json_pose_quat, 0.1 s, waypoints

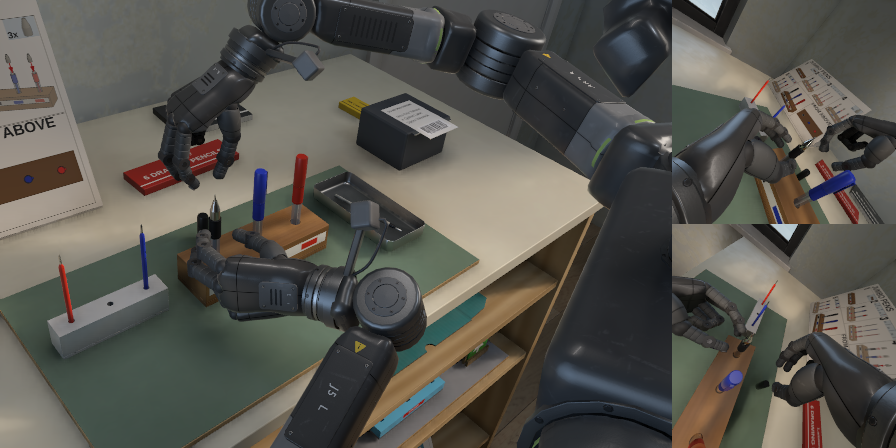R 585 -96 924, 0 0 -100, 44 90 0, 23, tips 15 28 125, 24 65 125, 7 66 125, -10 40 66, -21 39 59. L 501 -31 898, 85 -49 -21, -50 -87 0, 25, tips 15 -26 125, 23 -67 126, 6 -67 126, -10 -41 65, -22 -40 58. Base. Camera 136 432 1376, 35 -72 -60, -85 -51 12
{"right": {"position": [0.585, -0.096, 0.924], "rotation": [0.002, -0.228, -0.974, 0.000], "gripper": 0.023, "thumb": [0.015, 0.028, 0.125], "index": [0.024, 0.065, 0.125], "middle": [0.007, 0.066, 0.125], "ring": [-0.010, 0.040, 0.066], "little": [-0.021, 0.039, 0.059]}, "left": {"position": [0.501, -0.031, 0.898], "rotation": [0.162, 0.750, -0.202, 0.609], "gripper": 0.025, "thumb": [0.015, -0.026, 0.125], "index": [0.023, -0.067, 0.126], "middle": [0.006, -0.067, 0.126], "ring": [-0.010, -0.041, 0.065], "little": [-0.022, -0.040, 0.058]}, "base": [0.000, 0.000, 0.000]}

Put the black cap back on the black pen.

{"right": {"position": [0.585, -0.098, 0.884], "rotation": [0.004, -0.181, -0.983, 0.001], "index": [0.023, 0.065, 0.125], "ring": [-0.010, 0.041, 0.065]}, "left": {"position": [0.492, -0.026, 0.899], "rotation": [0.163, 0.750, -0.201, 0.608], "gripper": 0.026, "middle": [0.007, -0.067, 0.126], "ring": [-0.010, -0.040, 0.066]}, "base": [0.000, -0.001, 0.001]}
